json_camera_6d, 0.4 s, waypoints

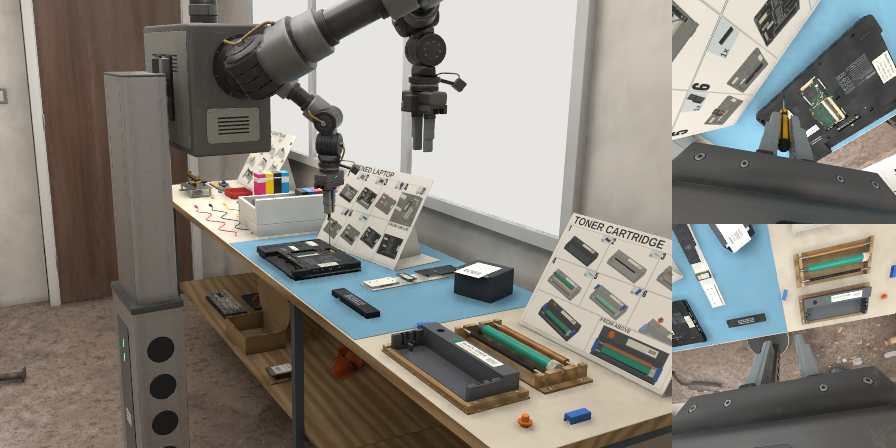R 194 -176 1616, 0 97 24, 48 21 -85, 30. L -21 -48 2300, 0 97 25, -50 21 -84, 14. Base. Camera 1457, 0 -97 -24
{"right": {"position": [0.194, -0.176, 1.616], "rotation": [0.879, -0.115, 0.464, 0.478, 0.210, -0.853], "gripper": 0.030}, "left": {"position": [-0.021, -0.048, 2.300], "rotation": [0.868, 0.125, -0.480, -0.496, 0.211, -0.842], "gripper": 0.014}, "base": [0.000, 0.000, 0.000]}

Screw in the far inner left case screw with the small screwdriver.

{"right": {"position": [0.195, -0.176, 1.617], "rotation": [0.879, -0.114, 0.464, 0.478, 0.210, -0.853], "gripper": 0.030}, "left": {"position": [-0.020, -0.045, 2.302], "rotation": [0.521, 0.205, -0.829, -0.854, 0.123, -0.506], "gripper": 0.000}, "base": [0.000, 0.000, 0.000]}
